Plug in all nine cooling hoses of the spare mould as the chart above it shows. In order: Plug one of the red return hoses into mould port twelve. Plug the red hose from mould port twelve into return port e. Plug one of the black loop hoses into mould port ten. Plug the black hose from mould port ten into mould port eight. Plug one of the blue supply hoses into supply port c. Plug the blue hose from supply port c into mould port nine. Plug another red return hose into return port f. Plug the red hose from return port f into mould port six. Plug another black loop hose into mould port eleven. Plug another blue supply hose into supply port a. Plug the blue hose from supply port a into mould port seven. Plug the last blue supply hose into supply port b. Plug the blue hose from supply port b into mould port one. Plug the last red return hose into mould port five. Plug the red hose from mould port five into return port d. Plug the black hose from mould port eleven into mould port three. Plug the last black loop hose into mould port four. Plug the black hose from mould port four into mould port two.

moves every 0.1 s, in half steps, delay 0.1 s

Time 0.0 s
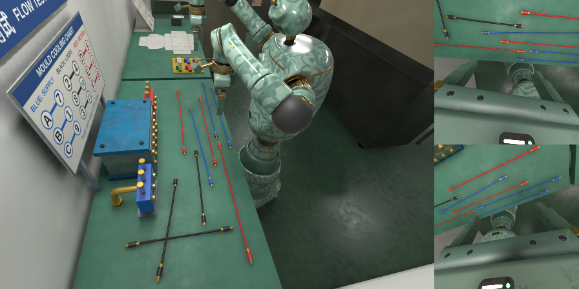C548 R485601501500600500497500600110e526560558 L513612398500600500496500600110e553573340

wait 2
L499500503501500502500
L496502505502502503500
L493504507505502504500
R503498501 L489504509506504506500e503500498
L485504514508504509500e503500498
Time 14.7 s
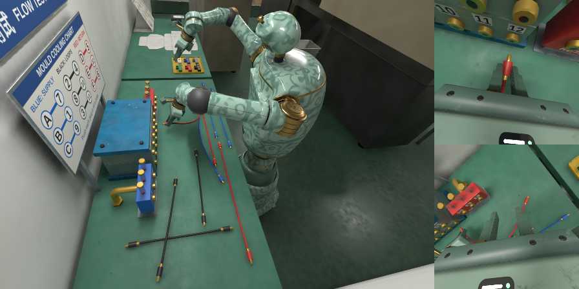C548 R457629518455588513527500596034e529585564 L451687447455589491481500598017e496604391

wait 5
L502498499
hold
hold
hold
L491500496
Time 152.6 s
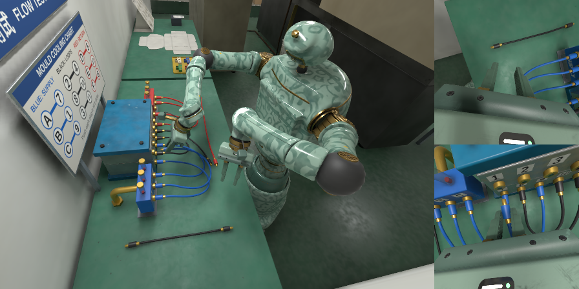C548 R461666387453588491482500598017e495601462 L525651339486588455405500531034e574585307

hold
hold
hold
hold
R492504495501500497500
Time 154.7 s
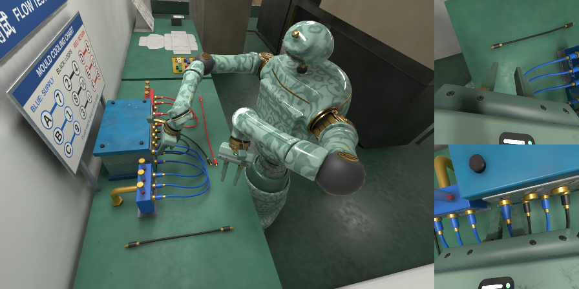C548 R453668385455589491482500598017e496604458 L525651339486588455405500531034e574585307

hold
R503500501500502500514
hold
R500498500
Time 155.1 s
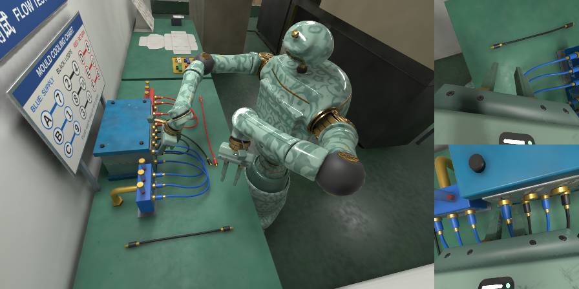C548 R453668385454588491482501598031e496604458 L525651339486588455405500531034e574585307

R497498499
R500498500
R506494501
R515476505
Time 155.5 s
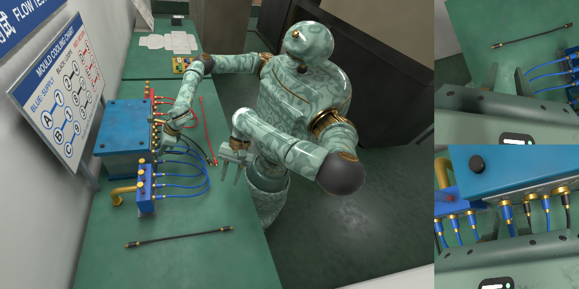C548 R453668385454588491483501598031e496604458 L525651339486588455405500531034e574585307

R525458510500500500503
R525444529
R521438553502502499500
R513444577502504499500
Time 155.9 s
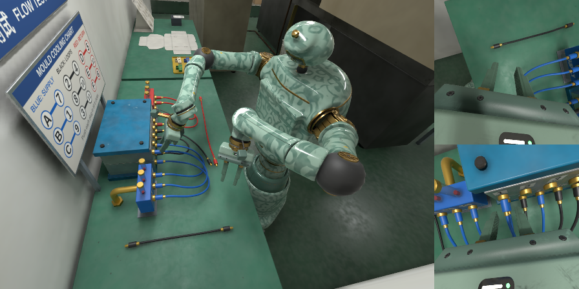C548 R457661388454588491482501598034e496598462 L525651339486588455405500531034e574585307

R504452594502504499500e493466587
R498458600502504499500e497472594
R497458601502506499500e505474596
R497458601500506500500
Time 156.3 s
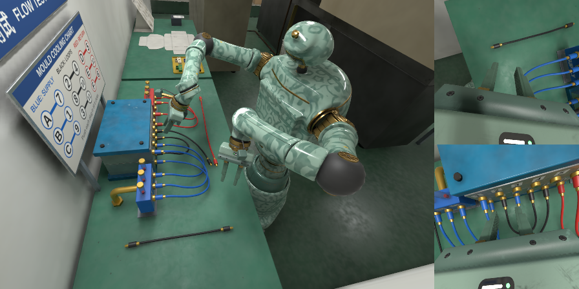C548 R458650405454588493485500599034e495590479 L525651339486588455405500531034e574585307

R497458601500506500500
R498458603502506499500
R498458603
R498458603503504501500
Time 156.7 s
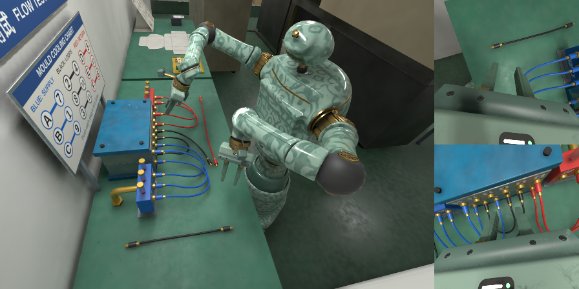C548 R458642426453588494488501599034e498585499 L525651339486588455405500531034e574585307

R498458603503506501500
R497458601502506499500
R497460598502506499500
R498466584
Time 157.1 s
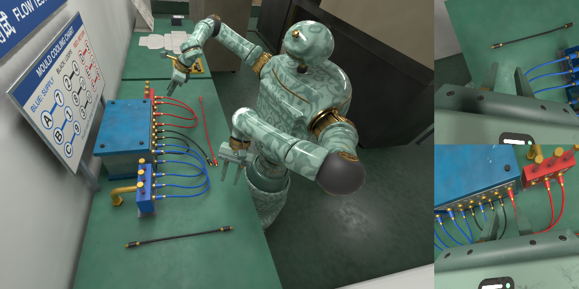C548 R457633447453588496491500600034e505583517 L525651339486588455405500531034e574585307

R498474565502504499500
R499486536
hold
R501498502
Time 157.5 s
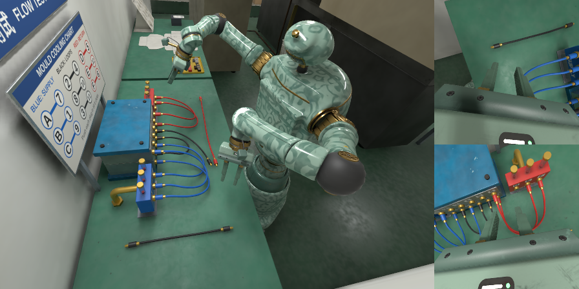C548 R457628460453588497494500600034e511584527 L525651339486588455405500531034e574585307

hold
hold
B503503491
B508507475
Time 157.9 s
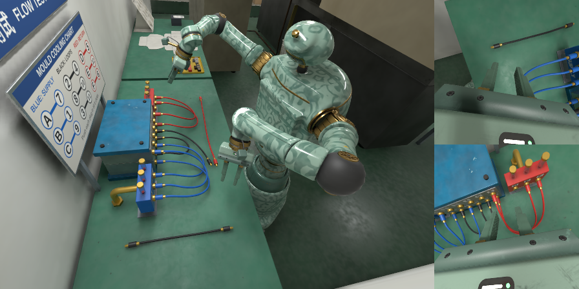C548 R457628461453588498494499600034e511584527 L525651339486588455405500531034e574585307

B514512458
B519516445
B522518436
B523519432
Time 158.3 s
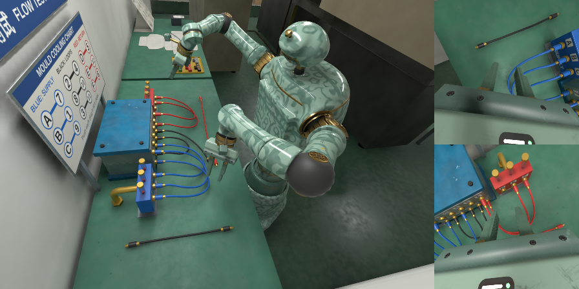C548 R458628473454588504507499600034e518584531 L509651344480588457410500543034e558585306

B522519434
B519516442
B515512456
B509508473
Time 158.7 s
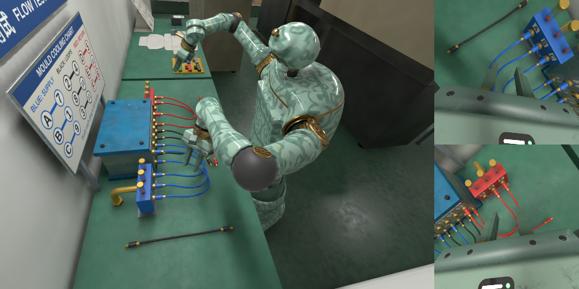C548 R461628489455588512525499597034e532584537 L488651353473588462419500558034e529585308

hold
hold
hold
hold
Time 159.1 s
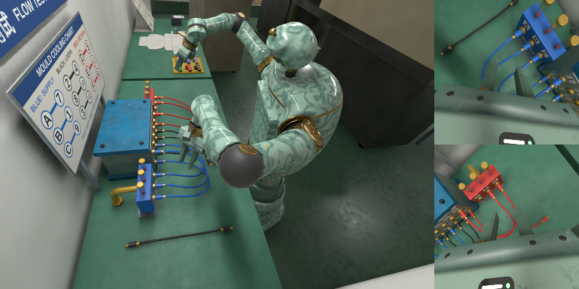C548 R462628492455588514528499596034e536584537 L486651355472588463421500561034e521585309

hold
hold
hold
L514512515500490500500
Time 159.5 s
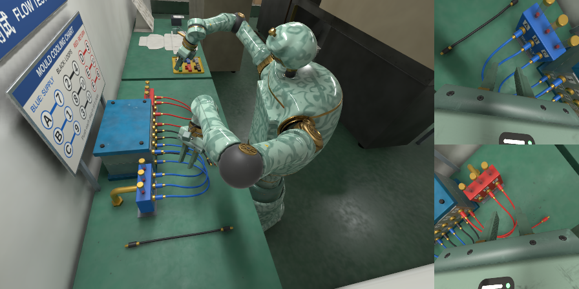C548 R462628492455588514528499596034e536584537 L485651355472588463420500561034e522585309

L526526531500480500500
L538540547500472500500
L545546554500466500500
L550550558500462500500
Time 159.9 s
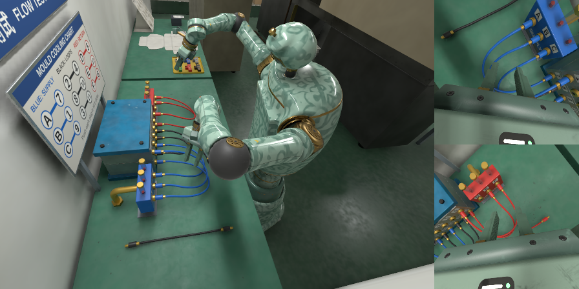C548 R462628492455588514528499596034e536584537 L491657362478588459412500547034e516587315

L550552558500460500500
L550552558500460500500
L551552560502462499500
L551552560502462499500
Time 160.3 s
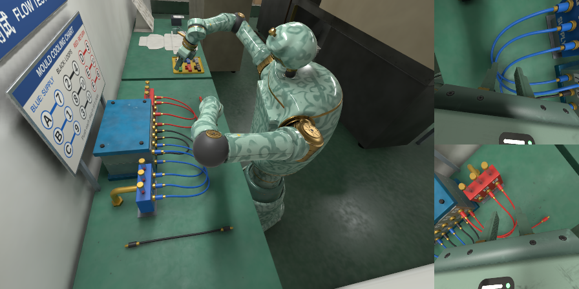C548 R462628492455588514528499596034e536584537 L502668375490588454402500520034e506596330

L550552558500462500500
L551552560500462500500e484578554
L550550558503462501500
L542542549503468501500
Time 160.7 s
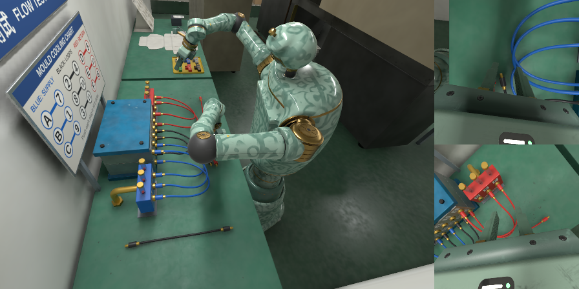C548 R462628492455588514528499596034e536584537 L512679387504588453400500493034e501611343

L533532538500476500500
L520518521500486500500
hold
L500500500
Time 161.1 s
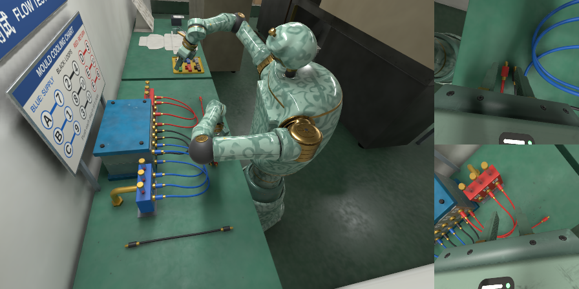C548 R462628492455588514528499596034e536584537 L518685394511588454403500477034e501621350

hold
L500502500500500500495
L500520504500498500500
L498538508502496499500
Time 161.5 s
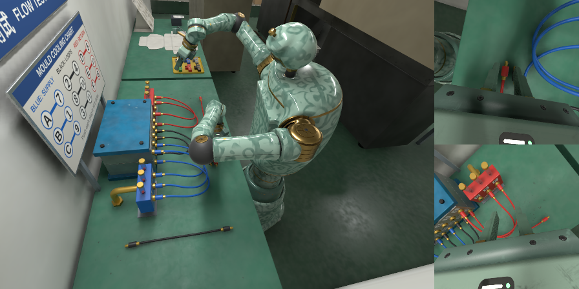C548 R462628492455588514528499596034e536584537 L518685394511588454403500477029e501622350

L499542510502496499500
L498538508
L500530504501498502500
L502522503
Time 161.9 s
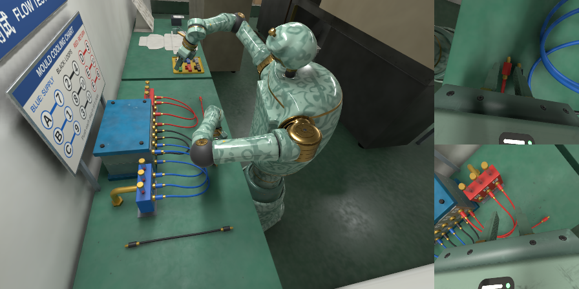C548 R462628492455588514528499596034e536584537 L517694396512588455403501475029e502627351

L503518501
L503518501
L502512499
hold
